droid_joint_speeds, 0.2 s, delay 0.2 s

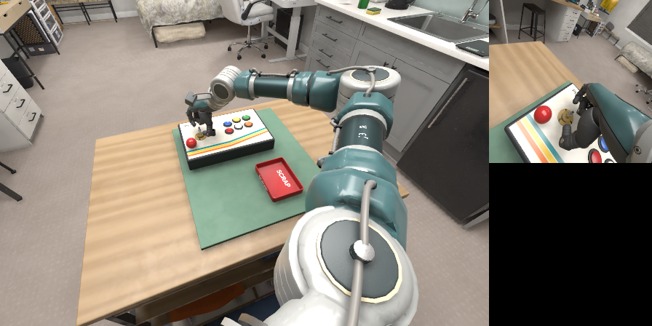R joints 94 85 -104 91 85 -42 24, 539 -468 87, 4 17 -98, 98 -21 0, 29, tips 16 16 107, 16 77 108, 6 44 74, -10 40 66, -22 39 59. Torso joints 670. Head -56 47. Camera 96 -72 557, 37 -56 -74, -83 -55 0

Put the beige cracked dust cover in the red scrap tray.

[-0.07, -0.02, -0.03, -0.03, 0.00, 0.10, 0.00, 0.69, 0.000, 0.000, 0.000, 0.000, 0.000, 0.000, 0.000, 0.000, 0.000, 0.000, 0.000, 0.000, 0.000, 0.000, 0.000, 0.000, 0.00, 0.00]
